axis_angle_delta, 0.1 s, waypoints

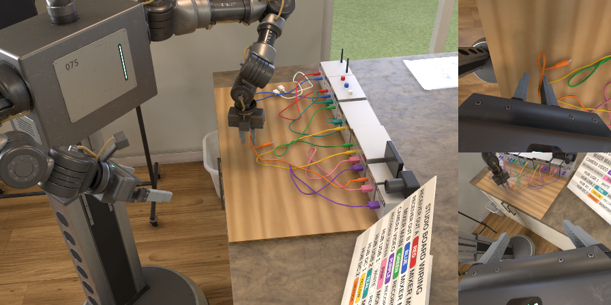R 433 -143 358, 4 75 -66, 100 -6 0, 110. L 261 409 58, -4 9 -100, 89 46 0, 23. Base. Camera 1078 -602 1028, -52 59 -62, 77 63 -6

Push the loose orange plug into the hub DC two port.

right position: 0.0 0.0 0.0; rotation: 0.18 0.16 -0.97 0.6
left position: 0.1 -0.4 6.0; rotation: -0.92 0.39 -0.04 0.1; gripper: 3.0
base: 0.1 0.0 0.0
